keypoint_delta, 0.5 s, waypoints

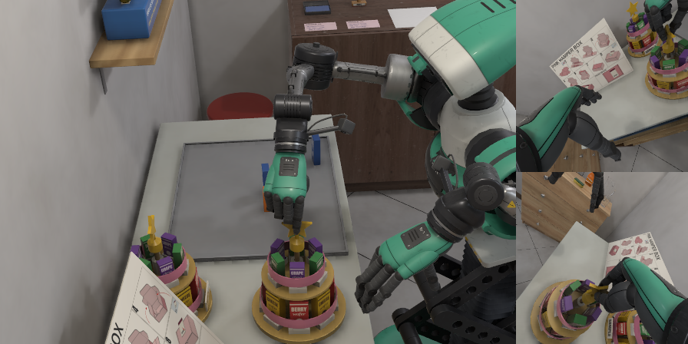R 26 785 953, -2 100 -8, -15 -8 -99, 0, tips 15 39 124, 16 53 126, 7 45 63, -10 43 56, -22 42 51. L 178 749 740, 0 100 0, 99 0 14, 96, tips 15 12 123, 21 -106 124, 4 -106 125, -13 -107 122, -28 -104 102. Base. Camera 1009, -3 57 82, 100 6 0

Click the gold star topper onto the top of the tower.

R499519500501501505500500496t507532483i507467481m500500500r500500500l501499500 L500500500 B500500500
